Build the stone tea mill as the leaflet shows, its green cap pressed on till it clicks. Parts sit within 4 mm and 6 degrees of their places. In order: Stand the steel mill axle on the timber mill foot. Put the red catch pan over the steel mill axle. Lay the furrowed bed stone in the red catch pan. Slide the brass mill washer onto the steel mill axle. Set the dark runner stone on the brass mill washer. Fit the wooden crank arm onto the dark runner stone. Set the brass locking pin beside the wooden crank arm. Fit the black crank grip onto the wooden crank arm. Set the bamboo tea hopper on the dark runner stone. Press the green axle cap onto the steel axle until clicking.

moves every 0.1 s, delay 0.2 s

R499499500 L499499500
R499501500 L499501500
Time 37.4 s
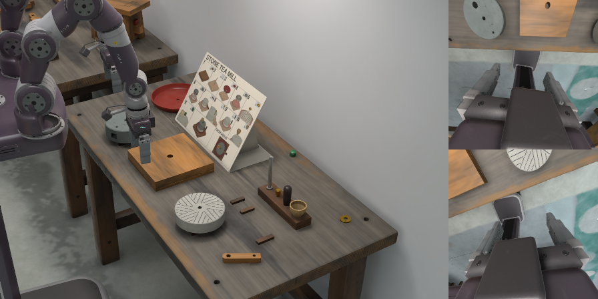C533 R437777672499600500537500407094e410656668 L409764755500600500537500407094e367651752

R499507500e500508500 L499507500e500508500
R499514500e499515500 L499514500e499516500
R499520500e500520500 L499520500e500520500
R499524500e504523501 L499525500e504522500
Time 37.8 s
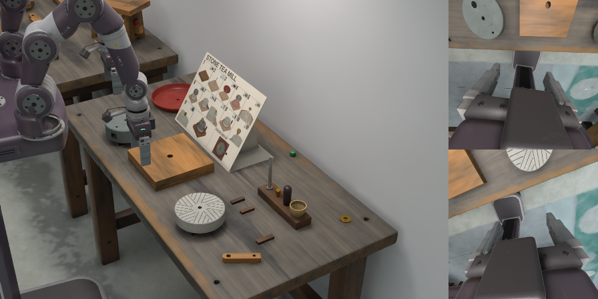C533 R437780672499600500537500407094e411658668 L409766755500600500537500407094e367652752

R499524500e504523501 L499525500e503522500
R499520500e500521500 L499520500e500520500
R498518500e498520500 L498518500e498519500
R498519500e499520500 L498519500e499520500
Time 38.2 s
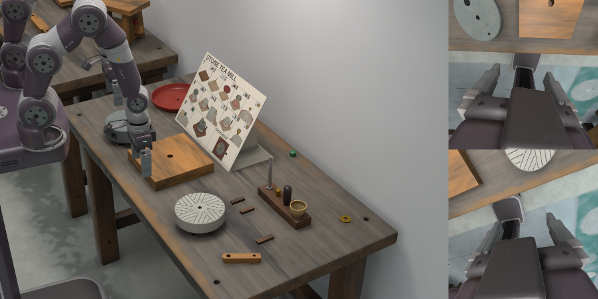C533 R437790672499600500537500407094e412667668 L409777755500600500537500407094e369662752

R498520500e500521500 L498520500e500521500
R499519500e500520500 L499519500e499520500
R500519500e500520500 L499520500e500520500
R499519500e499520500 L499519500e499520500
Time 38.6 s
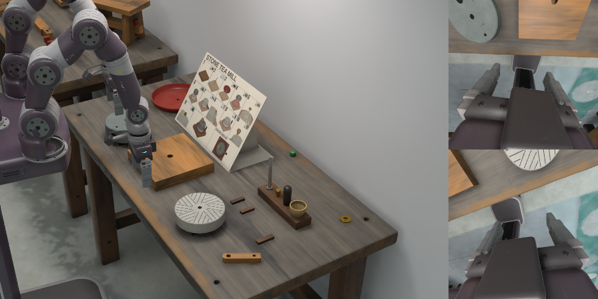C533 R437799672499600500537500407094e412677668 L409786755500600500537500407094e368671752

R499514500e495517499 L499514500e495518500
R499506500e494510499 L498507500e495511500
R498501500 L498501500
hold
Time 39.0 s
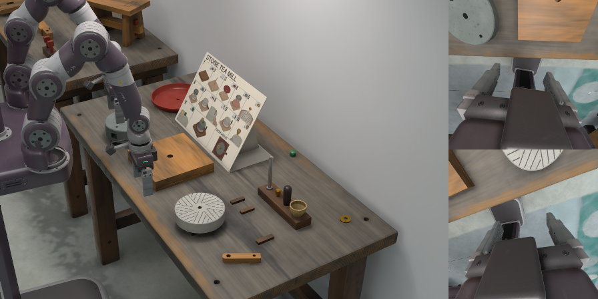C533 R437807672499600500537500407094e411685668 L409794755500600500537500407094e367680752

hold
hold
hold
B502497504
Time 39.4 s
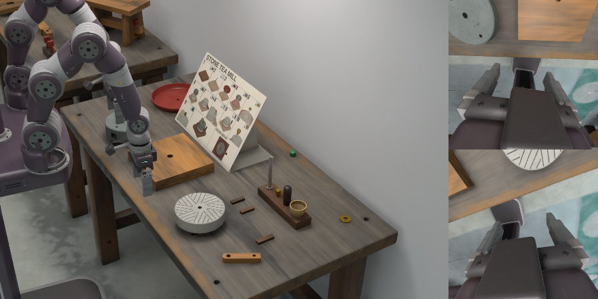C533 R437807672499600500537500407094e410686668 L409793755500600500537500407094e367680752

B509489516
B518478531
B526469544
B532462554
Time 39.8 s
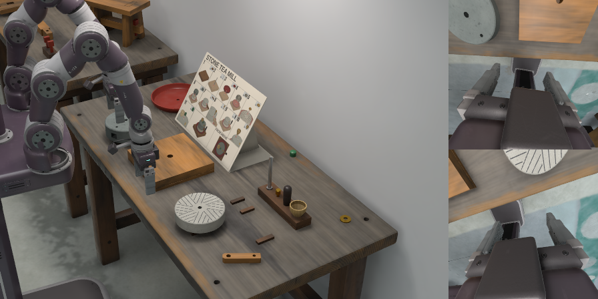C533 R440806674500600500541500409094e413686668 L409793756501600500540500409094e368680751

B537456562
L501500501 B539454565
B538456564
B535460559
